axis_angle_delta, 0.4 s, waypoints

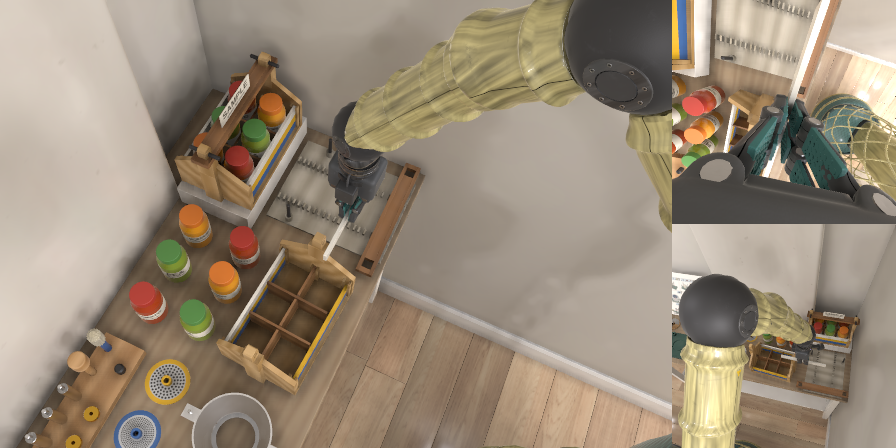R 670 -313 1025, 0 -1 -100, -100 -2 0, 5. Camera 497 171 2003, 17 -40 -90, -89 -46 4

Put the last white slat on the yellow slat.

position: -2.4 13.0 -5.0; rotation: 0.27 0.03 -0.96 1.5; gripper: 0.0
